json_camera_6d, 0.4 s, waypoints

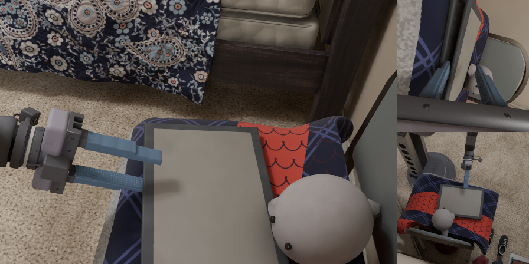R -82 63 708, 92 23 32, 38 -74 -56, 54. Camera 1146, 5 -71 -70
{"arm": {"position": [-0.082, 0.063, 0.708], "rotation": [-0.113, -0.636, 0.763, 0.379, -0.737, -0.559], "gripper": 0.054}}

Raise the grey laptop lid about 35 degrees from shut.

{"arm": {"position": [-0.085, 0.057, 0.717], "rotation": [-0.305, -0.107, 0.946, 0.243, -0.970, -0.032], "gripper": 0.054}}
